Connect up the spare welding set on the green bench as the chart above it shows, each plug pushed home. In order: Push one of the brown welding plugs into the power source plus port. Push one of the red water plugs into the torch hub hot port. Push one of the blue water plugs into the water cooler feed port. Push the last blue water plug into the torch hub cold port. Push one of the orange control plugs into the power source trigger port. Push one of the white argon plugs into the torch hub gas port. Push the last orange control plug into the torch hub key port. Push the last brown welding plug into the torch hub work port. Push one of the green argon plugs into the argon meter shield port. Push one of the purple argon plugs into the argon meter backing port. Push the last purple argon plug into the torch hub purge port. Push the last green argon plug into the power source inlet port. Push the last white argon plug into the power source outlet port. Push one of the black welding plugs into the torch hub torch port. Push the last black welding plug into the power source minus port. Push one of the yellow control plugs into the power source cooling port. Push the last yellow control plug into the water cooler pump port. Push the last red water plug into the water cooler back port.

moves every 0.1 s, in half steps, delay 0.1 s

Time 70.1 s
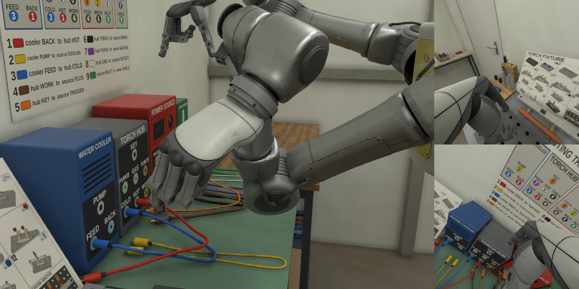C516 R482516500500600500403500523071t509490633i517608636m506547584r489543573e546493567 L486555377469591529563497578016t515472634i516426635m507453580r489456571e526571437

Rm500500496
R504500497498498500500
R505504489494496499500
R507510481490494497500e500504502
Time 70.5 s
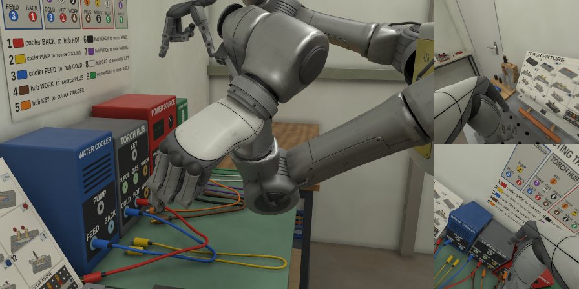C516 R482516499501600498402501522071t509490633i517608636m506547581r489544571e546494567 L486555377469591529563497578016t515472634i516426635m507453580r489456571e526571437

R512514470485492496500e501506504
R517516461479490493500e501512506
R521518452473486492500e501518510
R524518444466486491500e501520510
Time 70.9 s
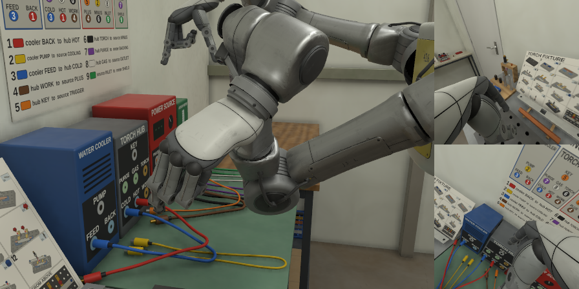C516 R485520491506599485401508514071t509490633i517608636m506547580r489544571e546495568 L486555377469591529563497578016t515472634i516426635m507453580r489456571e526571437

R529516435458486488500e504520514
R536512430451486483500e504522514
R542500425445488480500e507528519
R544490425436492477500e507532519
